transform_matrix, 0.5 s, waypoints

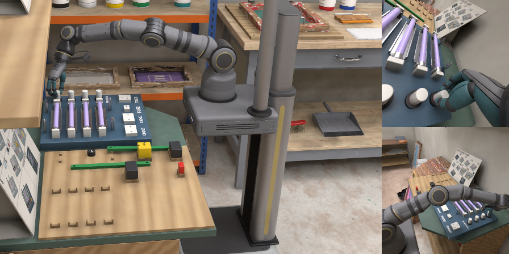R 652 -27 63, 0 0 -100, 62 78 0, 15, tips 13 25 104, 18 53 105, 3 54 105. Base. Camera 573 1986 969, -18 -87 -46, -98 18 5
matrix: -0.782 0.623 -0.002 0.652 0.623 0.782 0.001 -0.027 0.002 0.000 -1.000 0.063; gripper: 0.015; thumb: 0.013 0.025 0.104; index: 0.018 0.053 0.105; middle: 0.003 0.054 0.105
base: 0.000 0.000 0.000

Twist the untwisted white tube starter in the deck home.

matrix: -0.183 0.983 -0.004 0.653 0.983 0.183 0.001 -0.025 0.002 -0.004 -1.000 0.062; gripper: 0.000; thumb: 0.015 0.051 0.093; index: 0.017 0.036 0.098; middle: 0.004 0.045 0.101
